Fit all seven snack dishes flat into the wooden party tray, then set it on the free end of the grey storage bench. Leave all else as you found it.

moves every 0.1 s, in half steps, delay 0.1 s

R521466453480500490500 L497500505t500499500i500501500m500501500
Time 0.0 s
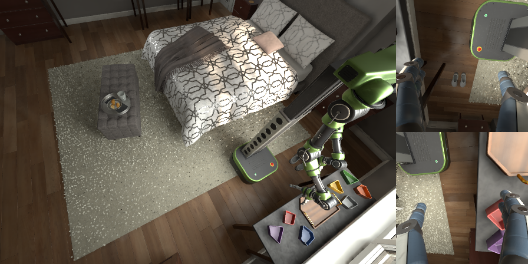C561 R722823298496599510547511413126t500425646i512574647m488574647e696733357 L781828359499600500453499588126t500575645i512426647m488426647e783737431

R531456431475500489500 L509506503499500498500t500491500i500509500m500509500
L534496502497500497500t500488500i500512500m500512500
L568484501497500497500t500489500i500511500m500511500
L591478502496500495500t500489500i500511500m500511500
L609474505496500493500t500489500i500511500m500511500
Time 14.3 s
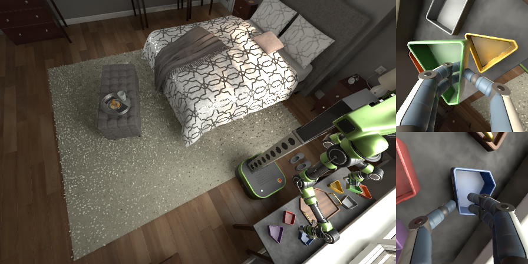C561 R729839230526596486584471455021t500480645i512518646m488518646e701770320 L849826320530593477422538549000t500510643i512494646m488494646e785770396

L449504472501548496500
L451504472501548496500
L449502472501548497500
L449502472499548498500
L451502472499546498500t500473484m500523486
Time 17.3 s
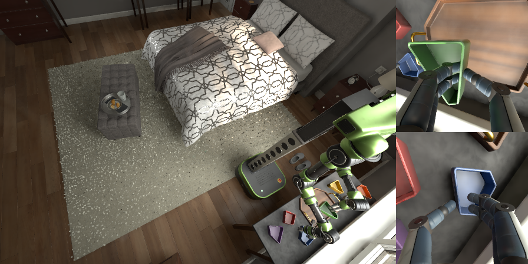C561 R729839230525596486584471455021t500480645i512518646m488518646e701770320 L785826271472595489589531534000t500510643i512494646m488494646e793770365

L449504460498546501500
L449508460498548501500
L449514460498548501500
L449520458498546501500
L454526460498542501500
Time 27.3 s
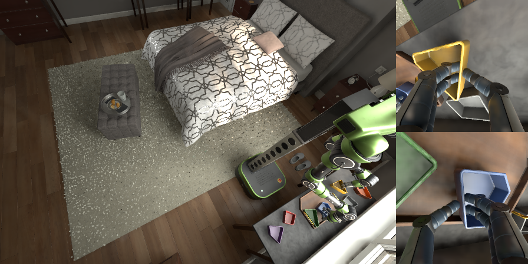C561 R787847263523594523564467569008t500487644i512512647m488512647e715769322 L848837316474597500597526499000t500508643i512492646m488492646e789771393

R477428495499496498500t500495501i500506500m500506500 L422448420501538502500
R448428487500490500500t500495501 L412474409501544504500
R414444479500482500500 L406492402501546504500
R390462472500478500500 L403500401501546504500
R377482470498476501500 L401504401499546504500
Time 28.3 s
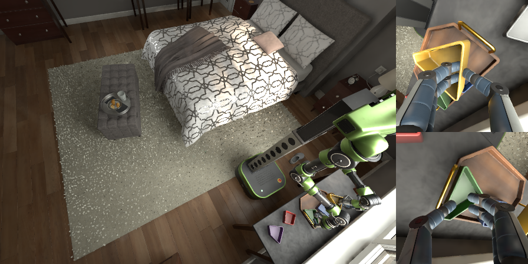C561 R752832255517594528546467582020t500481645i512518647m488518647e699772333 L812826278477596518577529444000t500508643i512492646m488492646e797771372

R369504471499474503500 L401496401497546503500
R369506473499476503500 L406494404497544503500
R378510474498476501500 L415498412496540501500
R388518477498478501500 L423502418494534502500
R406530482499482503500 L439508429492528502500
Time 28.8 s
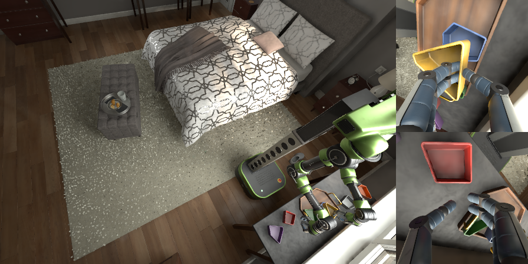C561 R722833247511595530529468590020t500481645i512518647m488518647e696772338 L790827256484595526552531420000t500508643i512492646m488492646e792765349

R424536486499486503500 L454510441490520501500
R451530492 L472500459488512502500t500473484m500527485
hold
hold
hold
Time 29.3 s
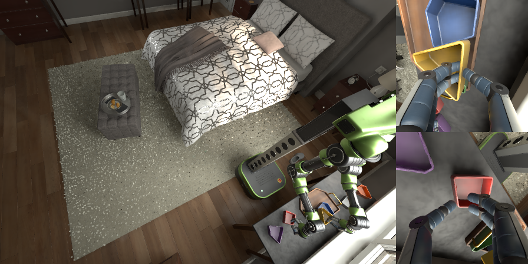C561 R709838244508595531522468592020t500481645i512518647m488518647e697772337 L782833250487595528542531415000t500508644i512492646m488492646e790762342

R499502504500498500500
L496464474488500502500
hold
hold
L494462475
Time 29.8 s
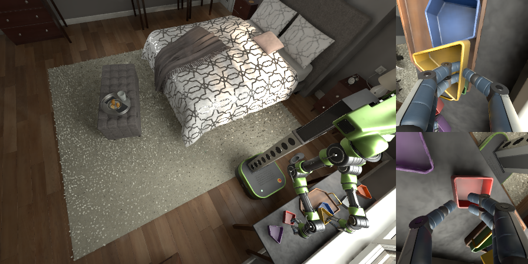C561 R710838245507595531521468592020t500481645i512518647m488518647e697772337 L782834250487595528542531415000t500508644i512493646m488492646e790762342

hold
R499504504 L495458472
R500504506 L497456470
hold
hold
R497504505
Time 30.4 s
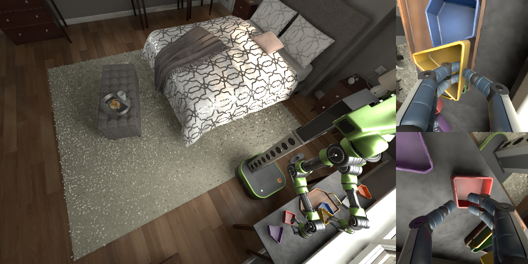C561 R710838245507595531521468592020t500481645i512518647m488518647e697772338 L783833250487595529542532415000t500508644i512493646m488492646e790762342

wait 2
R497518505 L495462470
R497534503 L496466468488498502500
R497546503 L496468468
R497546503t500504500i500496500m500495500 L497472470486498502500
R499540503t500505500i500495500 L496474468
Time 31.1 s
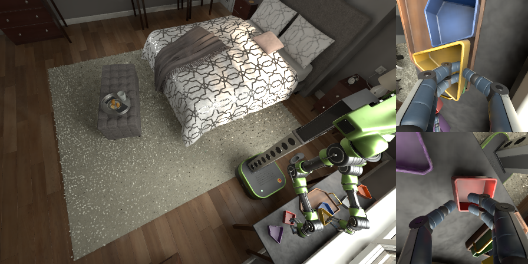C561 R710843245507595531521468592020t500481645i512518647m488518647e697772337 L783834249486595529543532415000t500508644i512493646m488492646e790761341

R499532504t500505500i500495500m500495500 L496476468484500503500
R499522504t500505500i500495500m500494500 L495478466
R499516504t500505500i500495500m500495500 L494480462
Rt500505500i500495500m500494500 L493478458482500502500
Rt500499500i500495500m500494500 L494476454
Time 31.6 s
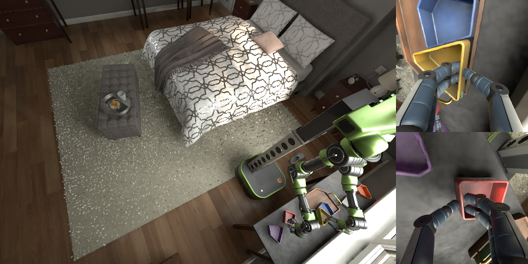C561 R710848245507595531521468592006t500488646i512512647m488511647e697772336 L783839249486595529543533416000t500508644i512493646m488492646e790760340

Ri500495500m500497500 L492472450480500502500
Rt500507497i500495498m500494497 L494468447480500502500
Rt500521490i500487493m500486493 L493462446478500503500t500474484i500527484m500527484
Rt500531481i500479488m500478487 L494454441t500479489i500521489m500521489
R497502503t500532479i500476486m500475485 Lt500493497i500508497m500507497
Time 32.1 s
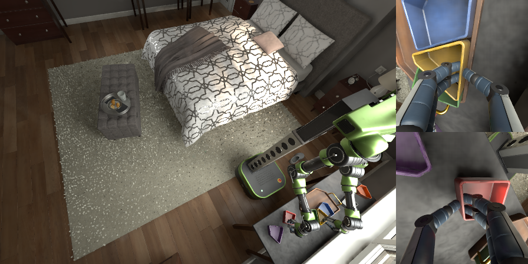C561 R710849245507595531521468592000t500490645i512508647m488507647e697772336 L783845249486594530543533416000t500508644i512493646m488492646e790759338

R497498503t500530480 L493438439475500502500t500501500i500499500m500499500
R499476504500502500500t500529481 Lt500502500i500498500m500498500
R502450506500504500500 Lt500504500i500498499m500498499
R513422508500512500500t500529482 Lt500505501i500498499m500498499
R526408515500520500500 L493430439t500506501
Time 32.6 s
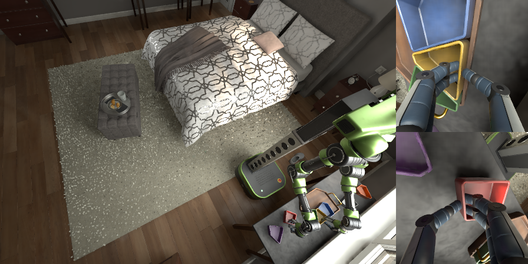C561 R710845245507595531522468592000t500492644i512508646m488507646e697772337 L783847249486595529543532416003t500509643i512489647m488488647e790759337

R541412523502532499500 L494414449480500502500t500507502m500499500
R553428527502540499500 L500398460482498502500t500511503i500495500m500495500
R560452529502546499500 L520394477484486503500t500509502i500494500
R562472530502546499500 L546404494486470502500t500504501m500495500
R561488533502546499500 L567424506486458502500
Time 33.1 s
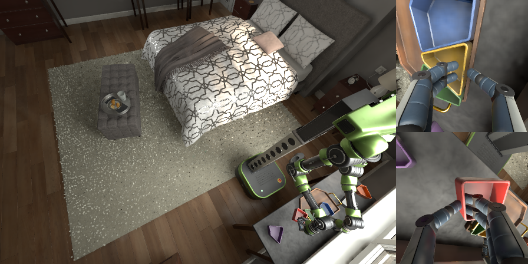C561 R719828249514595528543469585000t500492644i512508646m488507647e696772341 L784841250485594529545533417017t500518645i512484646m488484646e791761341

R563498534502546499500 L576442514488454502500
R563502534501548497500 L579458519490452501500
R565504534501548497500 L581468522490452501500
R563504534501548497500t500528482i500475485m500474485 L579472525491452499500
R565504534501548497500 L579476525491452499500
